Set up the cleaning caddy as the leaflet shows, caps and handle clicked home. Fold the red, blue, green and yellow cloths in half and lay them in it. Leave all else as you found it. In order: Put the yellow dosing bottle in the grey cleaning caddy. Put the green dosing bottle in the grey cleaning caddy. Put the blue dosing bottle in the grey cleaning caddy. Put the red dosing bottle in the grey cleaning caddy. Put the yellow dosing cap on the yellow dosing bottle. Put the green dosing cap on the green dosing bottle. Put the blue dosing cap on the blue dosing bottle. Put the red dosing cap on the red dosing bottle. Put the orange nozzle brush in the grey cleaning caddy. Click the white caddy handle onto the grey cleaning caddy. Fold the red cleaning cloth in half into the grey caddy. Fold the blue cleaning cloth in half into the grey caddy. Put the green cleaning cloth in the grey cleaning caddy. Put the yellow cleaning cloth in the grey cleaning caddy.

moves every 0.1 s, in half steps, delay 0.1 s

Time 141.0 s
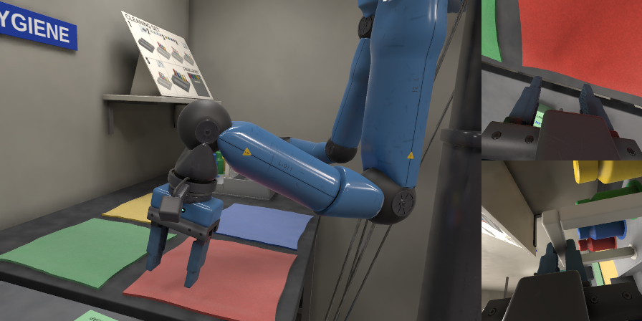C509 R494541568403500475500600500015e582532509 L475568367480598506593521470056e560537382

R500510500
R500512500
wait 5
R498514500
R498516500
R500518500
R500520500
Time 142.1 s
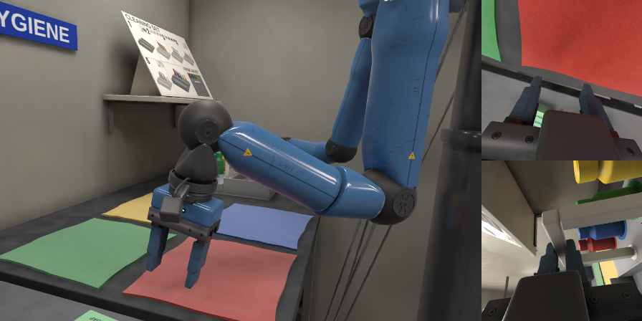C509 R494541568403499475499600500015e582532509 L475568367480598506593521470056e560537382

R498524500
R498524500
R500526500
hold
R500528500
hold
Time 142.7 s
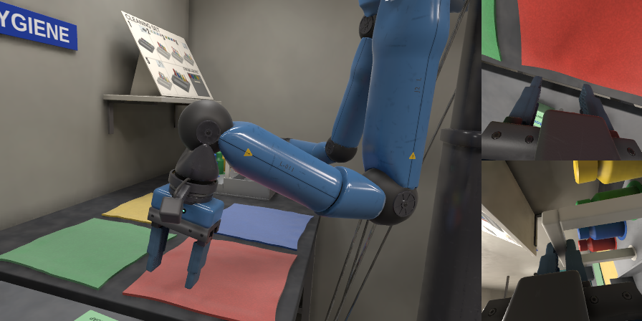C509 R494541568403498475498600500015e581532510 L475568366480598506593521470056e560537382

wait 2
R500526500
R500524500
R500520500
R500516500
R500510500
R500506500
R500500500
